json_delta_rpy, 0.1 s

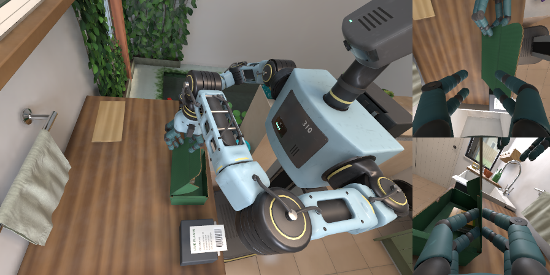R 416 -146 122, 22 96 -16, 86 -11 49, 0, tips 19 -8 126, 19 6 126, -19 6 126, -19 -7 126. L 437 -51 259, 13 -2 -99, -98 15 -13, 44, tips 18 30 131, 19 -30 131, -19 -30 131, -19 31 131. Base. Camera 523 307 743, -27 -59 -76, -96 20 18

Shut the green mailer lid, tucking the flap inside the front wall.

{"left": {"position": {"x": -1.5, "y": 0.8, "z": -3.4}, "rotation": {"roll": 0.0, "pitch": -0.9, "yaw": -0.1}}}
